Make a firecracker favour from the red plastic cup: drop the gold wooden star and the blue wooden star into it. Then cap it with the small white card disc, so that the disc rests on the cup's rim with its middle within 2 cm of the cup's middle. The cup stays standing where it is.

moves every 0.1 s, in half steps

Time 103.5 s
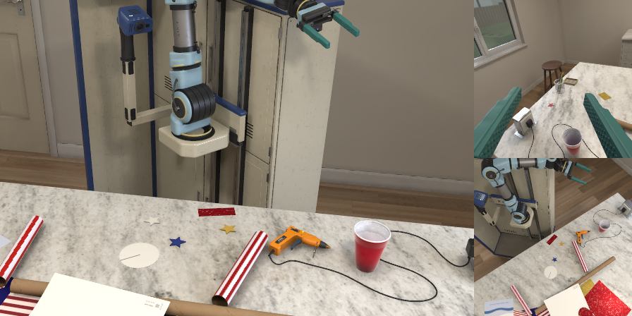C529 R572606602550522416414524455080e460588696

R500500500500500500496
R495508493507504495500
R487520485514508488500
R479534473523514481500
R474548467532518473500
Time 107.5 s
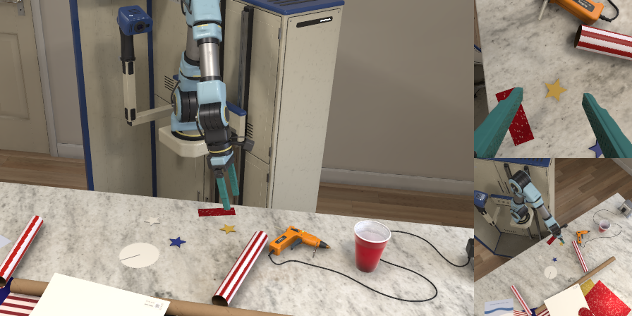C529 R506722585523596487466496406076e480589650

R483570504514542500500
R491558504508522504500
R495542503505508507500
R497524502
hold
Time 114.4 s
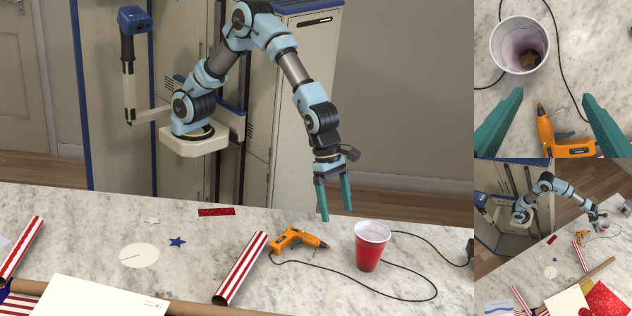C529 R571706552523593472423500436075e515604636

R389512517503508500500
R392514517503508500500
R395516518501508502500
R394518516501508502500
R392518517502510503500
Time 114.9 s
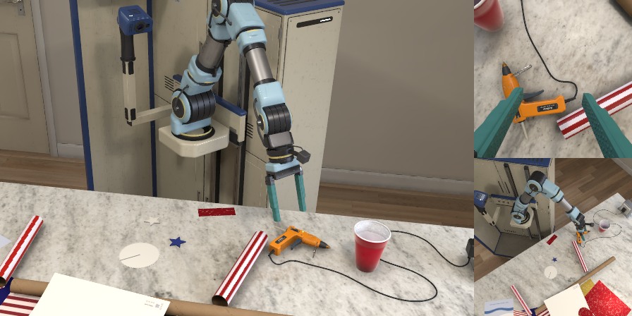C529 R541710556520594472418501443075e501597640

R392518517502510503500
R394516516503508500500
R392518517503508500500
R392518517501508502500
R394516516501508502500
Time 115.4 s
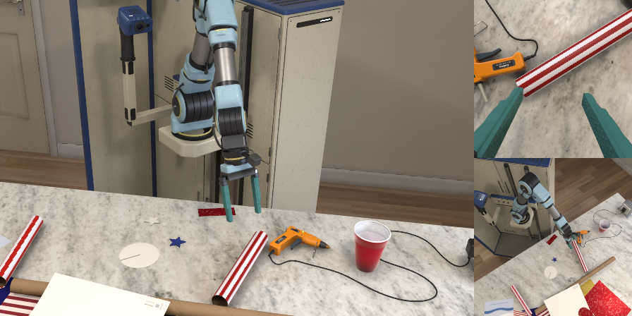C529 R512715561517594471414501450075e489593642

R395516518501510502500
R395520518504510502500
R394526516504508502500
R397536516505508504500
R404546516508506504500
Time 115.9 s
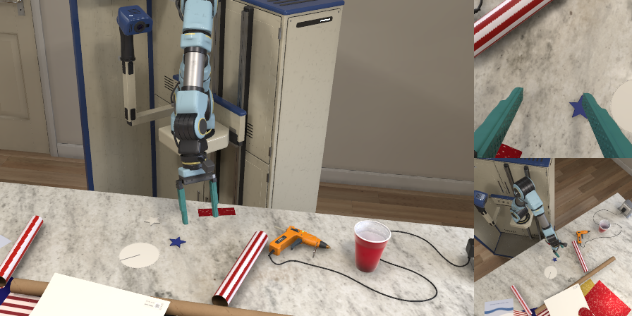C529 R483723565513596474410500457075e479593640

R418552511509504506500e466518455
R434556510509504506500e473524451
R454550508508504504500
R472538505507502503500
R485524503504500502500
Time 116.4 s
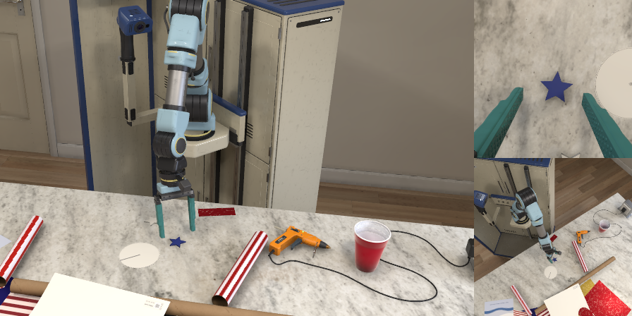C529 R470736567509598481409501459075e472598629

hold
R500500500501500502500
hold
hold
R497512500500500500460
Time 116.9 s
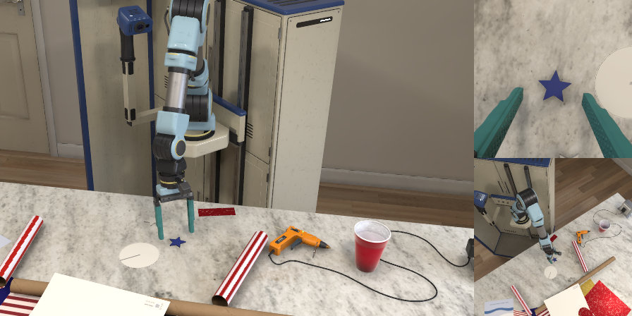C529 R469737567508598481409500459075e473599627

R498524497500500500460
R499524498500500500460
R500516500500500500460
R498506501500500500465
hold
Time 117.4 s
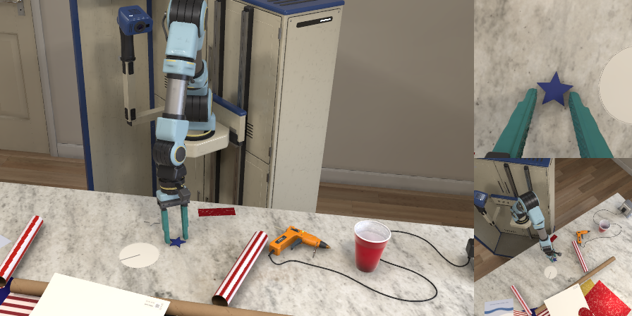C529 R469741567508598482409500459036e472601624

R497506500
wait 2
R500502500
R504490499497500500493
R512474499493498497504
R522450497492496496500
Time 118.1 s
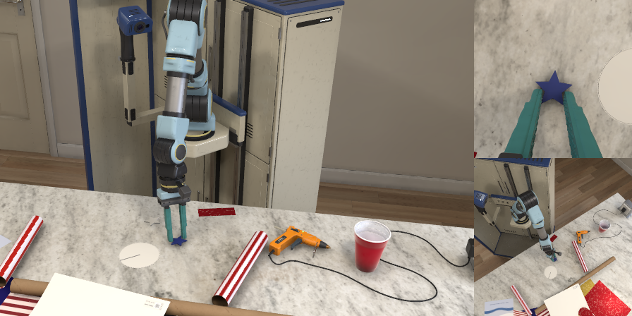C529 R470739566509597479409500459027e471600626

R534436496492496496500
R556432493491494494500
R575434492491490494500
R588444487493488497500
R597456485496486498500
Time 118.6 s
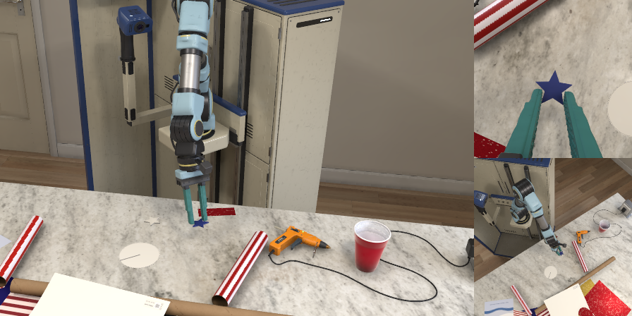C529 R487722564515595473412500452027e477593640

R602468485498486497500
R602474485498486497500
R603476484499486498500
R603478484499486498500
R603478484499486498500
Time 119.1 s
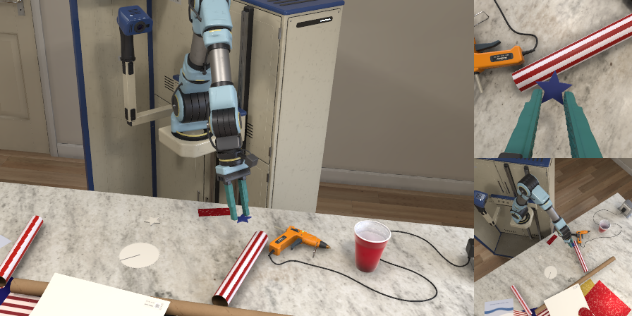C529 R515715560520594474419501441027e487594641

R602478485499486498500
R602476485498488497500
R603478484498486497500
R603478484497486500500
R602478485497486500500
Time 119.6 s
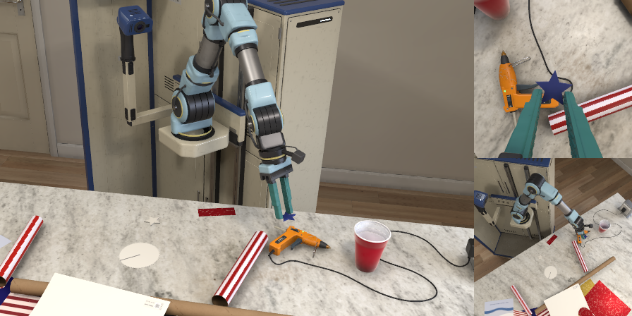C529 R543709555524594476428500431027e498597638

R603476486499486498500
R602478485498486497500
R603482484498488497500e539526475
R603486484499488498500e542530473
R602496485499488498500e548538471
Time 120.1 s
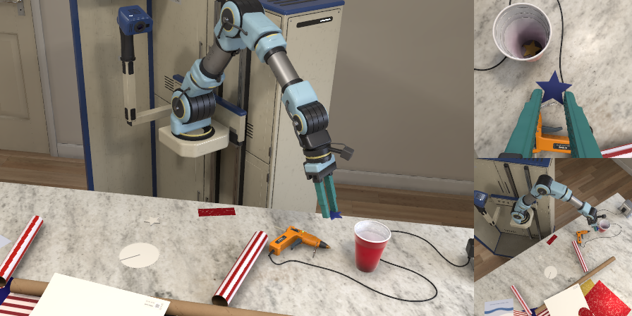C529 R572704551528593478437500422027e510604632

R600508486498488497500
R586518486496492498500
R571522489499494498500
R549520493499496498500
R529516497
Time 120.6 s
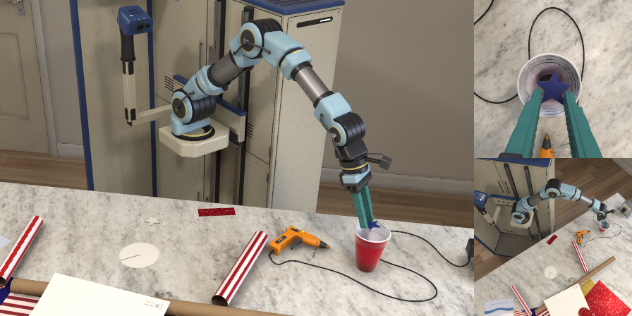C529 R593709548531593479443500418027e522615626

R514508500
hold
hold
hold
R497498500500500500540
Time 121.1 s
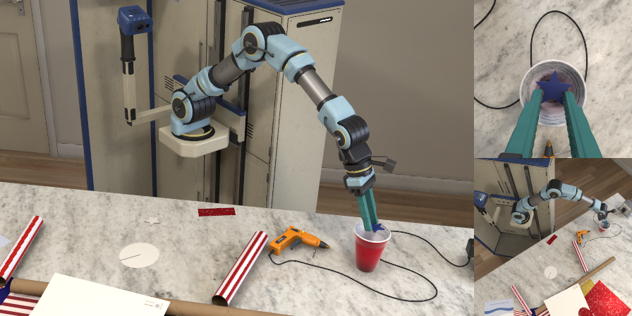C529 R595710548531593479443500418028e523616625

R497498500500500500540
R498498501500500500540
R498498501500500500539
hold
R500498500
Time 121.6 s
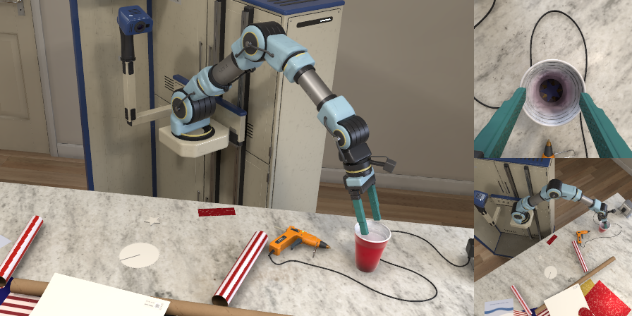C529 R595710547531593479443500418073e523616625

hold
hold
R490494502
R472484502500504503500
R451474503501508504500
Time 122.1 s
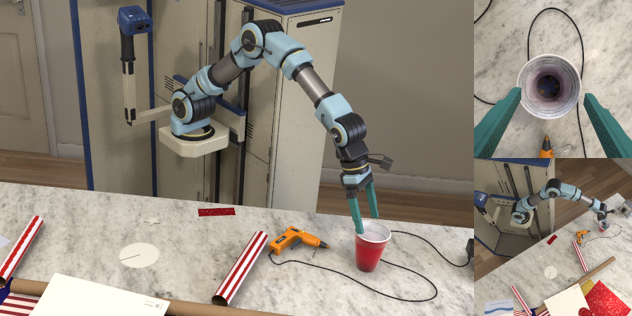C529 R592708548529593478441499419080e522615626

R433470506502512506500
R414472507503514508500
R401474509501516509500
R391478508501518509500
R388482508502518510500
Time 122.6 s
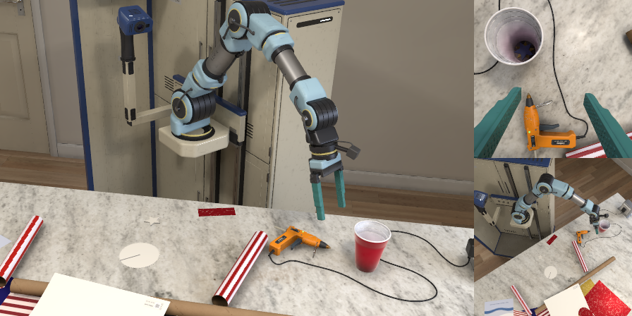C529 R566702549519595476430496428080e513604634

R385486507502518510500
R389486509502518510500
R388484508502518510500
R388486508502518510500
R386486509502518510500
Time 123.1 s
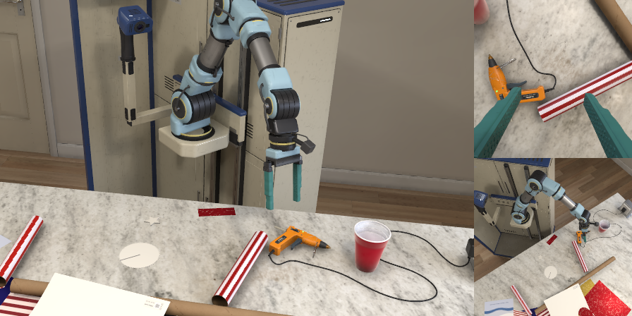C529 R536698551506597476420491441080e503597641

R389486509502518510500
R388486508502520510500
R388486508502518510500
R386486509502518510500
R388486508502518510500
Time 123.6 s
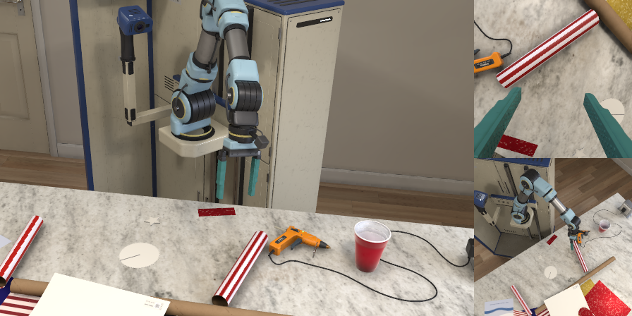C529 R505695553493597478412484456080e494593646

R388486508502518510500
R389486509502518510500
R388484510501518512500
R388484508501518512500
R393486507502518510500
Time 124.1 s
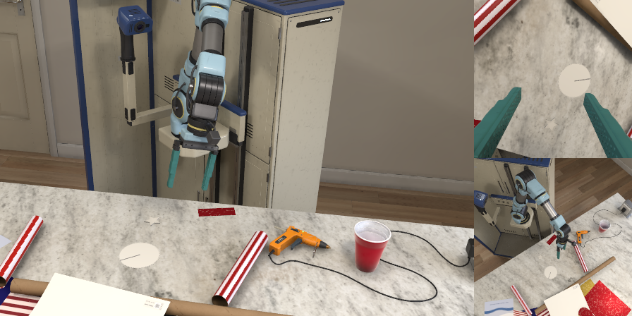C529 R474691555481596482408476471080e488591649

R400488507501516509500
R413488508501514509500
R429490506502512506500
R455494502501508504500
R481496501
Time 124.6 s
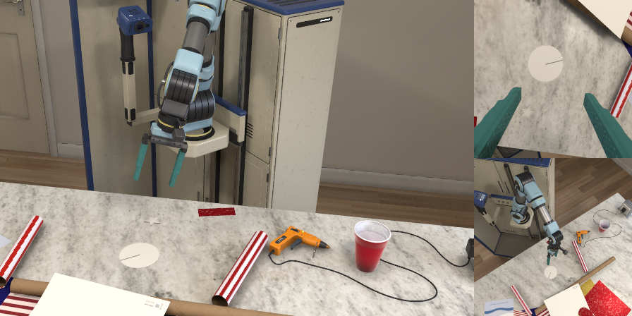C529 R456689556474595485406471480080e485591647

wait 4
R501500502
hold
hold
hold
R497516495497506495460
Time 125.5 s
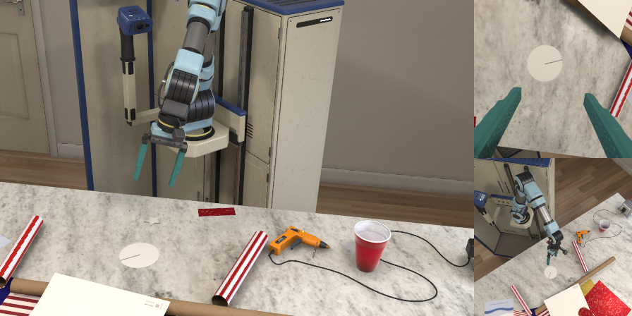C529 R456689557473595485406471480080e485591647

R490538490493512490500
R484560484490518485500
R482574481486524480500
R479588478484528477500e501522446
R478598476481528477500e497528436
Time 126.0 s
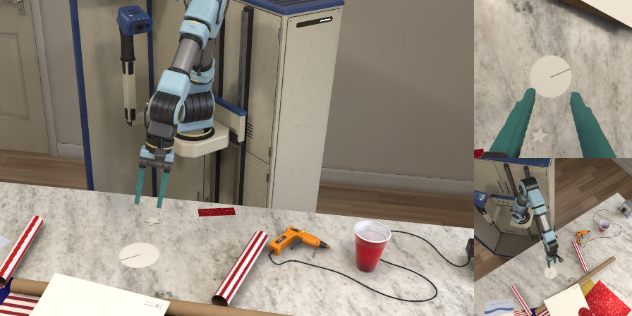C529 R452706552485597479401485501040e485595636

R477602474482526478500
R477600477486522483500
R483590483489514488500
R489574488493508493500
R493554493
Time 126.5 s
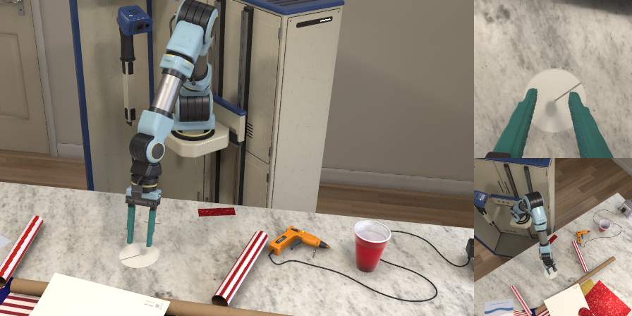C529 R447732546493595470402499519040e477604620

R497536495499500498500
R498516497
hold
hold
hold
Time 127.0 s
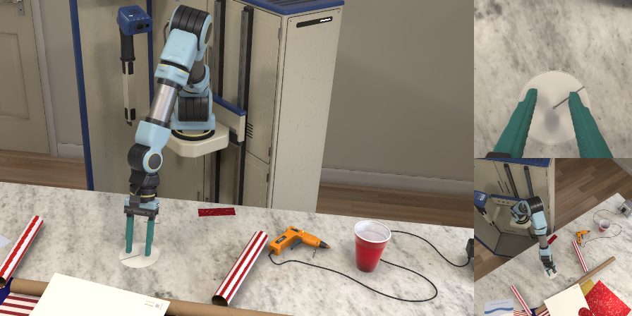C529 R446737545494595470402500520040e474606616

R497510502
R495522503
R497522502
R495516503
R491510511500502500500
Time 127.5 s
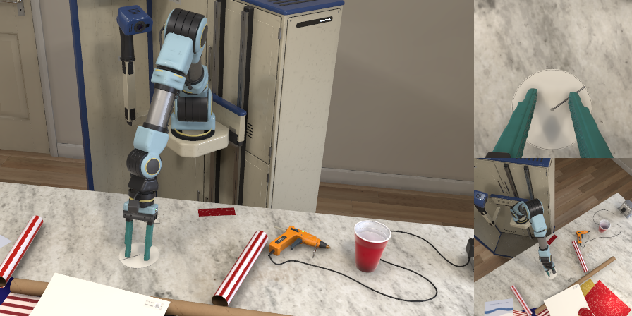C529 R445741546494595469402500520040e471608614

R483508524500504500500
R470508538502504499500
R461508549502506499500
R452508563503508500500
R446508572503508500500
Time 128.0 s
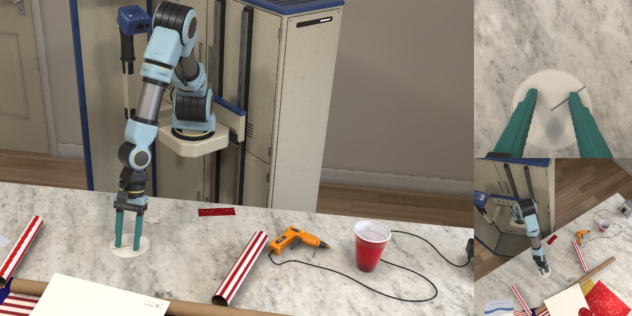C529 R436741558492595470403500525040e464605619

R442508575502510499500
R441508576500510500500
R441508576500510500500
R441508576502510499500
R442508577503508500500
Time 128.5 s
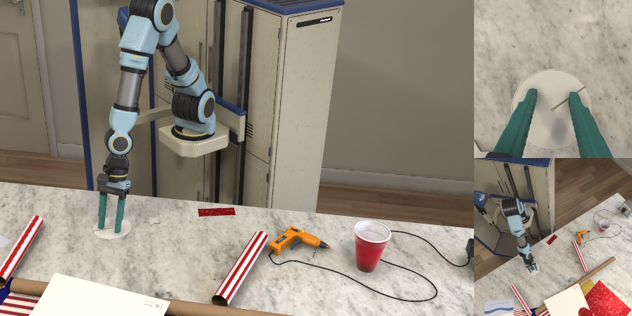C529 R420741577490595470406500533040e447600631

R444508576503508500500
R441508576502510499500
R440508574502510499500
R441508576502510499500
R442508575502510499500
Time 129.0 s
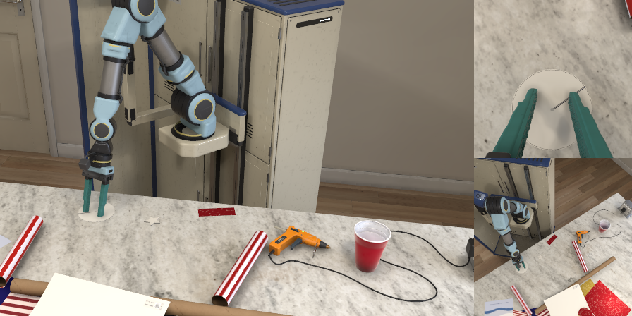C529 R404741596487595471409500541040e434599646

R446508577502510499500
R451508576502508499500
R459508568502508499500
R470508558502506499500
R482508547500504500500
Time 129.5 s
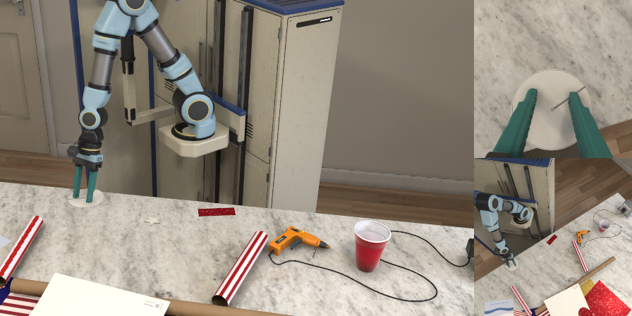C529 R394741613486595472412500547040e427598659

R490508534500504500500
R497508520
R500508507502502499500
hold
hold
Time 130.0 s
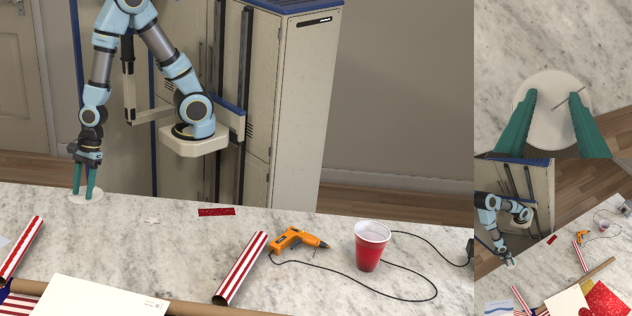C529 R393741616485595472413500548040e426598663

R501508509
R501508512
R501508509
hold
hold
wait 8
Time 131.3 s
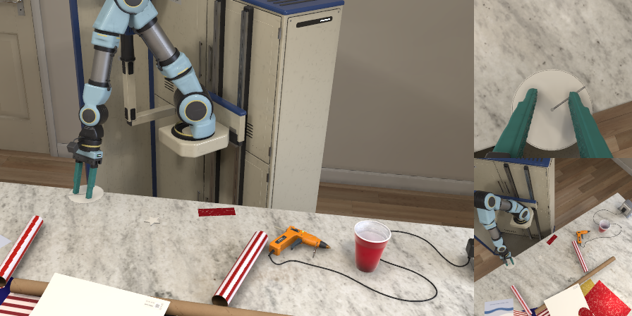C529 R393741618485595472413500548040e425598664

Re496504491
R502500503499502496500e514498478
R501484502494504492500e535488470
R498466501485506486500e540484484
R500454507479510481500e530484508
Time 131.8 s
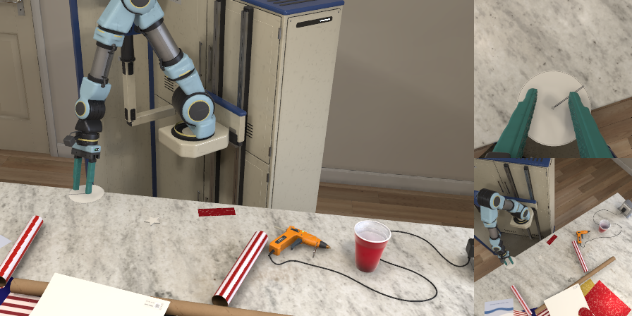C529 R393736618491594466415511551040e432596660

R501462519476512476500
R501480529471514469500e477506526
R500494534467516467500e455520517
R498498536467518467500e444526507
R498498536467516467500e435534504
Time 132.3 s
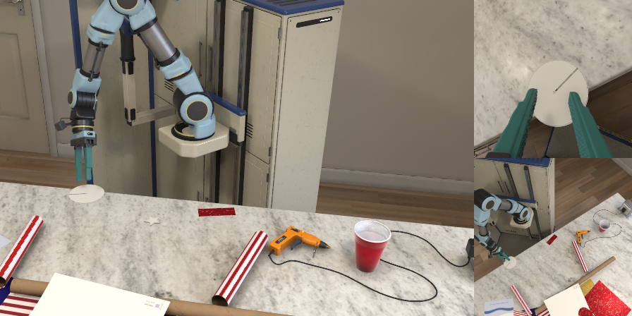C529 R392732626510580441432549554040e425598665

R499500537466516465500e428544502
R499500537467516467500e422552501
R499500537467516467500e420560500
R501500536467516467500e418570501
R501500536465516468500e417578504
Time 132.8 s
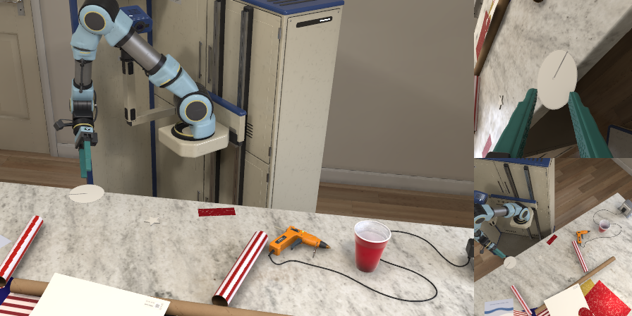C529 R392732637520552417460581542040e405613666

R501502533464516466500e417588504
R500504527467516467500e422598501
R499512516468516469500e429600493
R502520499470514472500e437602490
R503524490476512476500e453586499
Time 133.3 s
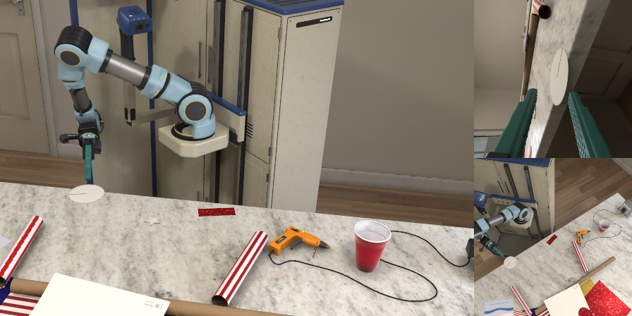C529 R392736641517520404491598519040e385639665

R502522489482510481500
R501514492489506488500
R501506494495502496500
hold
hold
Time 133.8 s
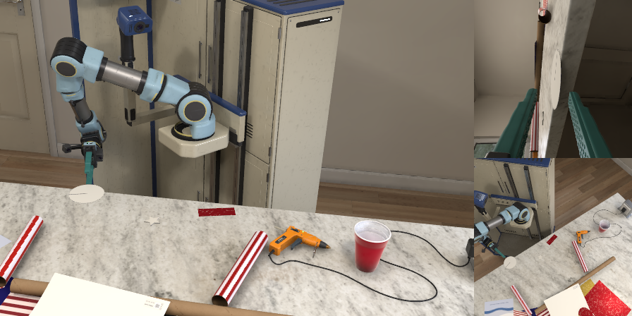C529 R392738639515512402498599512040e380648667

hold
R502504486494500499500
R502512472486500498500
R504512471486500498500
R503506476492500499500
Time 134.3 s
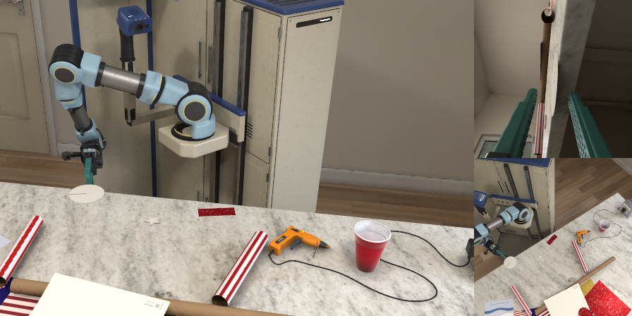C529 R393740634515504401500600504040e378653666

R502502486496500501500
hold
hold
hold
R500498500500500500460
hold
